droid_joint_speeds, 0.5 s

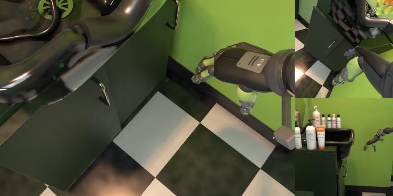R joints 170 -19 -18 110 49 -35 -41, 515 -177 761, 0 0 -100, 100 0 0, 83, tips 16 -2 113, 25 100 110, 7 102 114, -11 102 110, -29 98 91. Torso joints 440. Camera 472 80 1259, 25 -30 -92, -76 -64 0

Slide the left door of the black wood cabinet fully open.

[-0.06, 0.27, 0.24, 0.14, 0.22, 0.60, 0.13, 0.40, 0.000, 0.041, 0.000, 0.000, -0.038, 0.009, 0.000, -0.044, 0.000, 0.000, -0.043, 0.003, 0.002, -0.029, 0.012, 0.000]
